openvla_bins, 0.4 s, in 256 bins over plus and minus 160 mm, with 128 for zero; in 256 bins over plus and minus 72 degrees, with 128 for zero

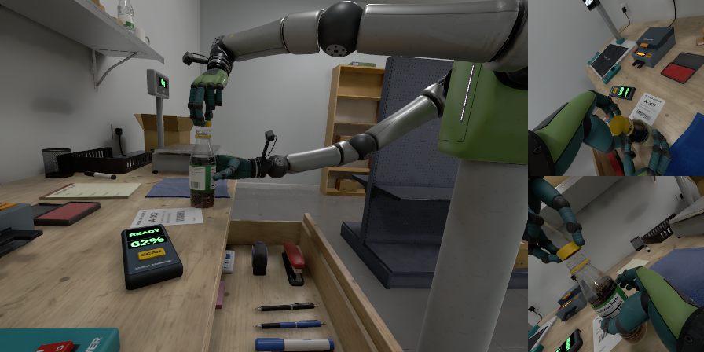R -156 -11 638, -57 33 -75, -82 -32 48, 74, tips 15 4 124, 21 93 125, 4 94 125, -13 96 122, -28 98 105. L -154 -141 605, -6 98 20, 17 -19 97, 33, tips 15 -22 124, 24 -70 125, 6 -70 125, -11 -43 56, -22 -42 50. Camera 376, 6 -98 -21

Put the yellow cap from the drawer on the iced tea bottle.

126 129 126 128 128 128 167 128 127 128 128 123 128 128 123 128 128 123 128 128 116 131 128 128 128 128 128 128 50 128 128 128 128 128 128 128 128 128 128 128 128 128 128 128
